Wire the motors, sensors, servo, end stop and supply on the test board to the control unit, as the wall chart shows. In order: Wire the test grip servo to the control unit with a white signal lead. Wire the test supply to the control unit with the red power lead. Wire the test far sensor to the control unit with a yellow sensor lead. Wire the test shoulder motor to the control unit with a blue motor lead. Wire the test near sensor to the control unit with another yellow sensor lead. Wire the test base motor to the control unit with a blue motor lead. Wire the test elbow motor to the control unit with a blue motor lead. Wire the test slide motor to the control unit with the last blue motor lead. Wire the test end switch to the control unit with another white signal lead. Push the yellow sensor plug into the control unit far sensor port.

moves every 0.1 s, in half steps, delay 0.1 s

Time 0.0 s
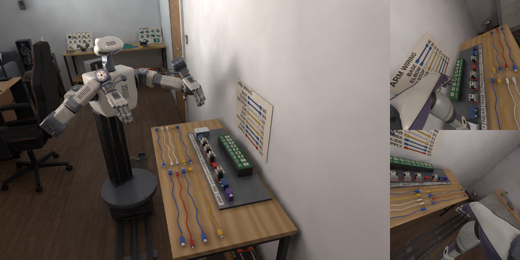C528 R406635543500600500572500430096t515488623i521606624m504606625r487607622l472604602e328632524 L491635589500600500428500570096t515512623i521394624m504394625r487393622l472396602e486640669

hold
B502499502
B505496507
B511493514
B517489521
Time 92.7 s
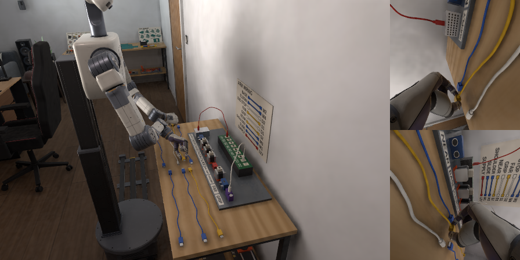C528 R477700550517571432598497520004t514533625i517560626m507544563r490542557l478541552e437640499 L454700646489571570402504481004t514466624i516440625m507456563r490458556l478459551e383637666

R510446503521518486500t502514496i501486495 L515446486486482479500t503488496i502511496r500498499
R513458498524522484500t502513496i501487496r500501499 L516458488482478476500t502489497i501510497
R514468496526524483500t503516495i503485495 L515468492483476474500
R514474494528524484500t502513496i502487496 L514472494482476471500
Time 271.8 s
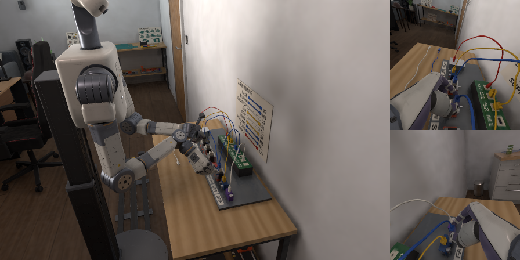C528 R517676484569571515522500402004t513533624i516559626m507545563r490543556l478542551e422648442 L510682562568569526547486413004t509466624i516441625m507455563r490457556l478458551e412647551

L499506502t504482494i503515494
Lt504479493i502517493
Lt504477492i502519493
L499504502500498500500t505475491i503521491
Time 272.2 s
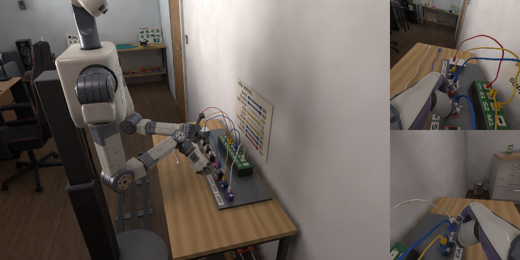C528 R517676484569571515522500402005t514533624i516559626m507545563r490543556l478542551e422648442 L510683562568569525547486413003t508466623i517441625m507455563r490457556l478458551e412647551

Li504522491
hold
L501494504i500520491
L501488504
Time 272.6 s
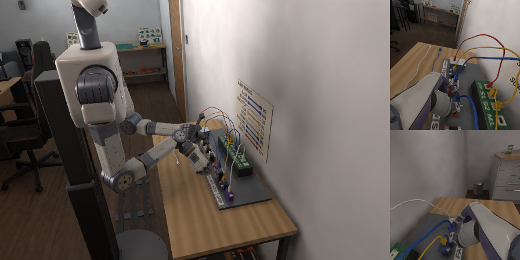C528 R517676484569571515522500402005t514533624i516559626m507545563r490543556l478542551e422648442 L510683561568569526548485413002t508465623i519442625m507455563r490457556l478458551e412647550

L501484504
L501482503
Lt509482494i499517493
Lt511491498i498510496
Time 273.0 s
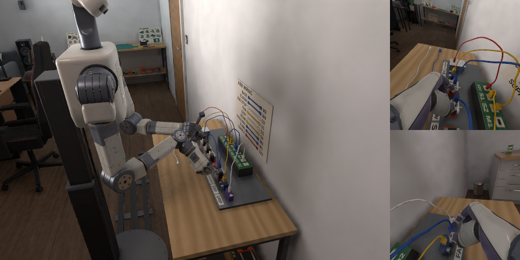C528 R518676484569571515522500402005t514533624i516559626m507545563r490543556l478542551e422648442 L510681562567569526548486413000t503462622i520442625m507455563r490457556l478458551e412647551

L500500500t511493499i498508497
hold
hold
Lt505489497
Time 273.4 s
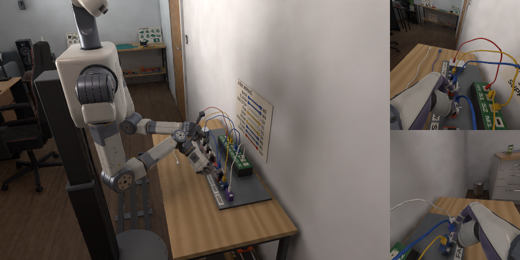C528 R518676484569571515522500402005t514533624i516559626m507545563r490543556l478542551e422648442 L510680562567569526548486413003t508466624i517440625m507455563r490457556l478458551e412647551

hold
hold
L501502498497496501500e509498505
L501504498495492503500e515496507
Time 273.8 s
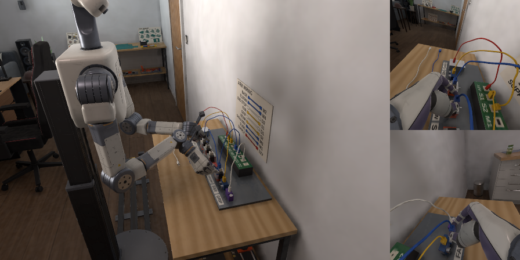C528 R517676484569571515522500402005t514533624i516559626m507545563r490543556l478542551e422648442 L510680562567569526548486413004t509466624i516440625m507455563r490457556l478458551e412647551

L501506498t503488497e514496510
L500506500e509498513
L500508500e503500511
L500508500
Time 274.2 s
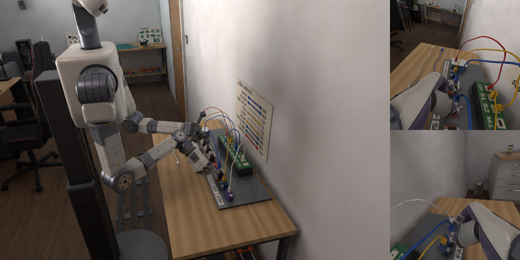C528 R518676484569571515522500402005t514533624i516559626m507545563r490543556l478542551e422648442 L510681562566570527551485415003t509466624i516440625m507455563r490457556l478458551e414646552

L500508500
L500506500
L500506500
Lt504486496i502513496
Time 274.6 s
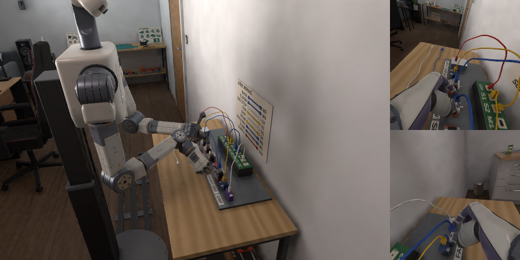C528 R517676484569571515522500402005t514533624i516559626m507545563r490543556l478542551e422648442 L510683562566570527551484415003t509466624i516440625m507455563r490457556l478458551e414646553

Lt504483495i502515495
Lt504481493i502517493
Lt504478492i502520492
L500508500t505476490i503522490
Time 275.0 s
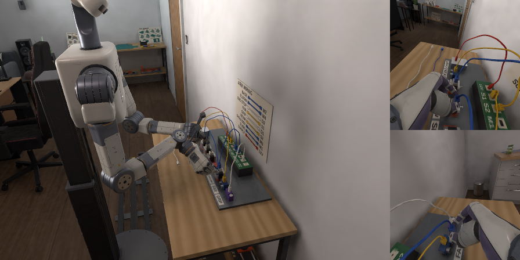C528 R517676484569571515522500402005t514533624i516559626m507545563r490543556l478542551e422648442 L510683562566570527551484415003t508466624i516441625m507455563r490457556l478458551e414646553

L498514499
L500514500i501521491
Lt504477491i493514494
L498508508
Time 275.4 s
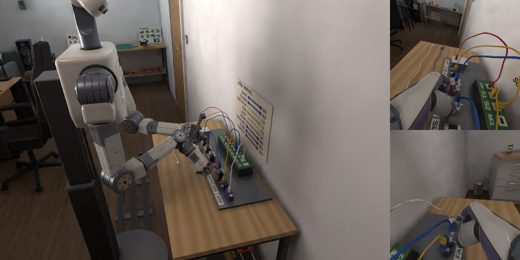C528 R517676484569571515522500402005t514533624i516559626m507545563r490543556l478542551e422648442 L511684561566570527551484415000t508465623i522443624m507455563r490457556l478458551e414646552

L496510505499500502500t508476491i499518492
hold
hold
Lt510476492i503520492
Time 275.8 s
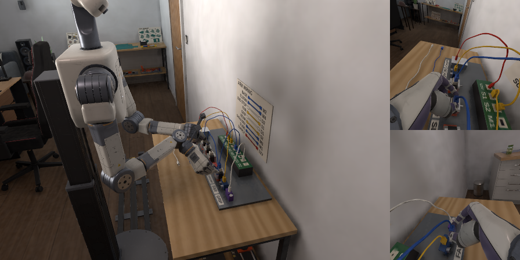C528 R517676484569571515522500402005t514533624i516559626m507545563r490543556l478542551e422648442 L510684562566570527551484415002t505465623i517442625m507455563r490457556l478458551e414646553

hold
Lt509476491i499518492
Li492516493
hold
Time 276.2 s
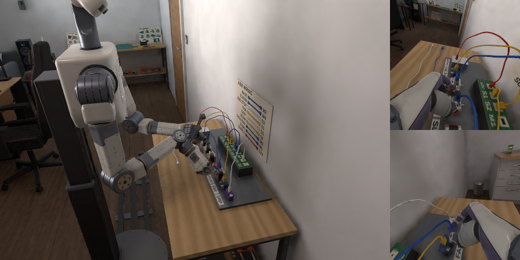C528 R517676484569571515522500402005t514533624i516559626m507545563r490543556l478542551e422648442 L510684561566570526551484416001t508464623i521442625m507455563r490457556l478458551e414646552

Lt510477491i501521491
hold
Lt508483495i502515494
L497502501t501495499i499505498
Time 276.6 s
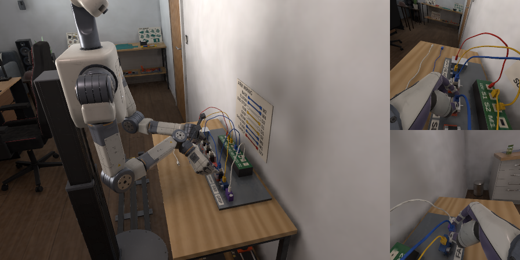C528 R517676484569571515522500402005t514533624i516559626m507545563r490543556l478542551e422648442 L510684562566570527551484415001t507464623i519441625m507455563r490457556l478458551e414646553

L499500502502502501500t499501500i498499500
L499502504506512502500t499503500i498496500
L497504503511524505500t501506500i499494500m500500501
L497504503515530507500t505506500i498494500m500501505r500503503l500501501
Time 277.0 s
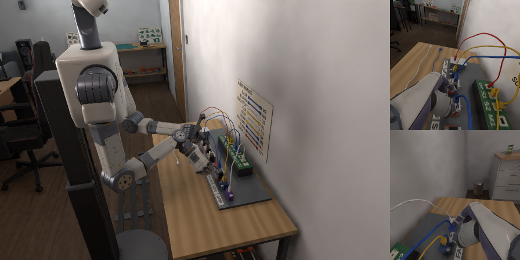C528 R518676484569571515522500402005t514533624i516559626m507545563r490543556l478542551e422648442 L510684562567570525547487413006t506468623i517438625m507455563r490457556l478458551e414646554

L499502502515532505500t507504501i498497500m500500506r500502506l501502505
L499504502515532505500t507501501m500500506r500501505l500502504
L499504502513528504500m500500502r500500503l500500504
L500502500508518502500m500500502r500500502l500501504
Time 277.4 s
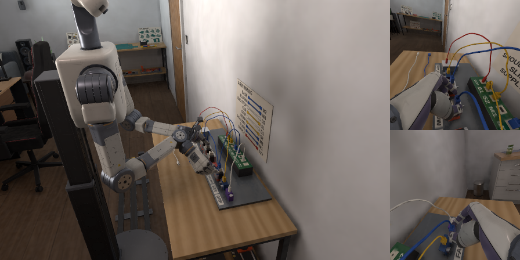C528 R517676484569571515522500402005t514533624i516559626m507545563r490543556l478542551e422648442 L510685562568571518527498404013t513472624i515434625m507456569r490459561l478460555e409647560

Lm500500502r500500502l501501504
Lt501500500r500500502
Lm499500502r500500502
Lt501498500i500501500m499500503r500500503
Rt504514496i502488496 Lt500495500i500505500m500500503r500500502
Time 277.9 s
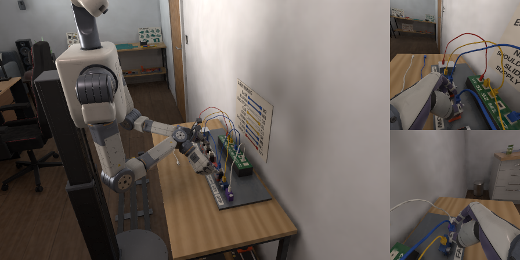C528 R518676484569571515522500402005t514533624i516559626m507545563r490543556l478542551e422648442 L510685562569571516522500402012t515472624i515434625m506456572r490460564l479461559e408646563

Lt500495500
Lt500495500i501505500
Lt500501500i501505500
Lt500498499i500502499
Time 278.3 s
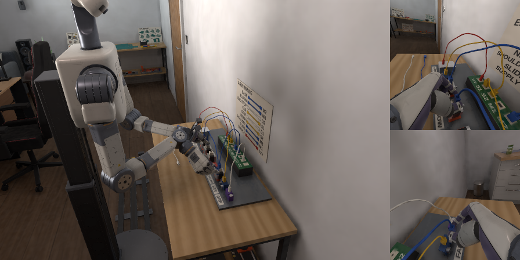C528 R517676484569571515522500402005t515533624i516560626m507545563r490543556l478542551e422648442 L510685562569571516522500402006t515468625i516438626m506456574r490460566l479461559e408646563

Lt501486495i502513495m500500498r500500499l500500499
Lt503473490i504522491m500500497r500500497l501500497
Lt503468486i505527487m500500497
Rt501514496 L499500502i504527487m500500497r500500497l501499497
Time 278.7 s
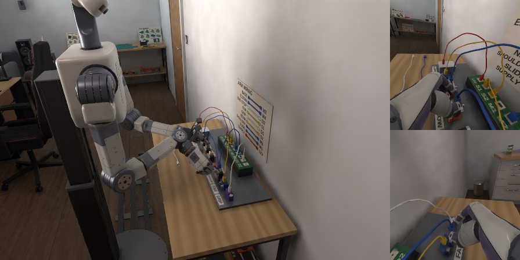C528 R518676484569571515522500402005t516533624i516560626m507545563r490543556l478542551e422648442 L510685562569571515522500402003t516467624i518441625m507456572r490460564l479461557e408646563

L499502502t503470487i503528486m500500497r500500497l501500497e504498508
L497506501m500500497r500500497l500500498
L497510501m500500497r500500497l500500498
L498514499
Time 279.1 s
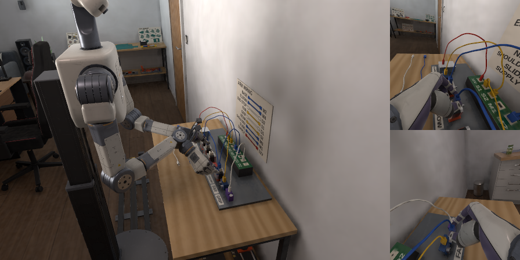C528 R517676484569571515522500402004t515533624i516560626m507545563r490543556l478542551e422648442 L510685562569570516522500402003t515466624i516441625m507456569r490460560l479461554e408646564

L498518499i505527487m500500497r500499497l500499498
L498520499
L497522501m500500497
L497518501m500500497r499499499l500499499
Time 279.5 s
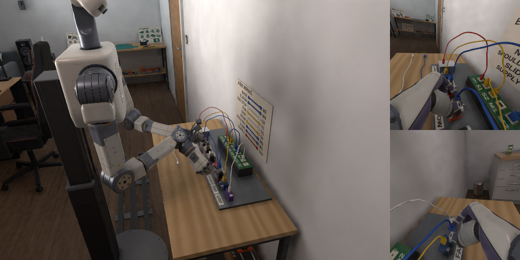C528 R517676484569571515522500402004t515533624i516560626m507545563r490543556l478542551e422648442 L510686562570570516522500402003t517466624i517441625m507456565r490459557l479460552e408646564

hold
hold
L500506500m500499500r500499499l500499499
L500496500
L501496503
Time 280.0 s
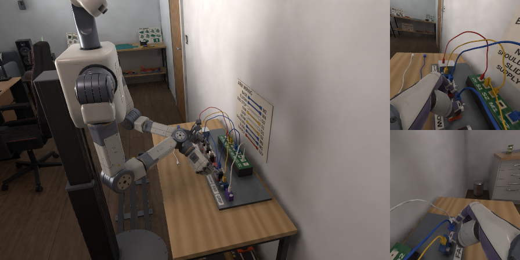C528 R517676484569571515522500402004t515533624i516560626m507545563r490543556l478542551e422648442 L510687562570570516522500402003t517466624i517441625m507456563r490458556l478459551e408646564

hold
hold
Lt502477491i503521491r500499500
Lt501492498i501508498r500499500
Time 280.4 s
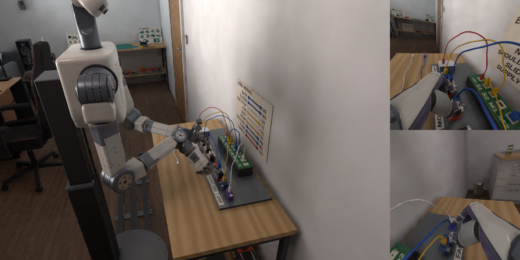C528 R518676484569571515522500402004t515533624i516560626m507545563r490543556l478542551e422648442 L510686562569571515522500402004t516466624i517441625m507455563r490458556l478458551e408646564

Lt500501500i500499500r500501500
Lt500503500i499497500r500501500
L500500500t500504500i499495500
Li500496500
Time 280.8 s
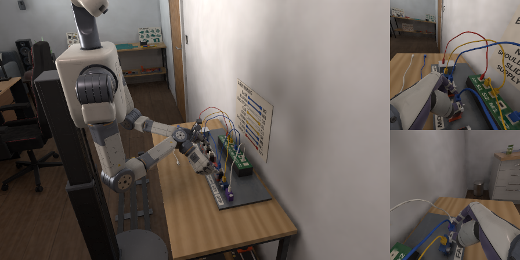C528 R517676484569571515522500402004t515533624i516560626m507545563r490543556l478542551e422648442 L510686562569571516522500402008t516469624i517439625m507455563r490458556l478458551e408646564

Li500499500
Lt500501500i500499500m500501504r500501502l500501501
Rt500513496i502487496 L498500499i499499500m500502507r500501506l501502505
L489496496m500502508r500501505l500502504
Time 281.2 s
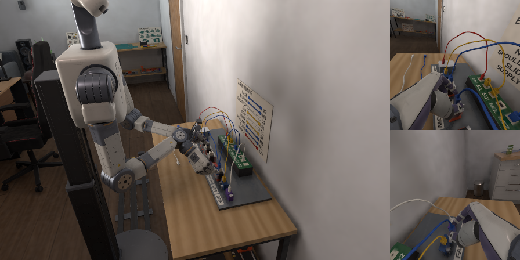C528 R517676484569571515522500402004t515533624i516560626m507545563r490543556l478542551e422648442 L510686562569571516522500402011t516472624i516435625m507456565r490459557l478459551e408646564

L478492495m500500503l501501505
L473482494m500500502r500500502l500501504
L470472495m499500502r500500502l501501504
L458460495505506506500r500500502l500500502
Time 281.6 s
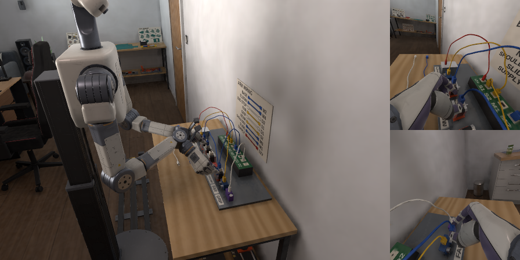C528 R517676484569571515522500402004t513533624i515560626m507545563r490543556l478542551e422648442 L506684561569571515522500402012t516472624i516434625m507457571r490459562l478461558e405647564

L444454497509512513500m500500502r500500502l500500501e461496530
Rt503513496 L444462504514516521500m500499502r500500502e467494540
L455476509516520524500r500500502
L467488513517522526500
